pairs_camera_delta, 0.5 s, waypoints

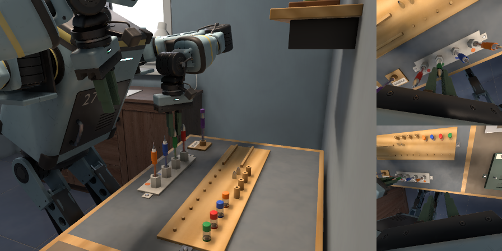R -157 -46 607, 12 86 50, -15 51 -84, 26. L -43 19 928, 3 95 30, -89 16 -42, 13. Base. Camera 414, -2 -95 -30

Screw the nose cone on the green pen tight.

R: position x=+0 y=+0 z=+0 | L: position x=+0 y=+0 z=+0 rotation rx=+0.8 ry=+32.1 rz=+10.3 grip=-12
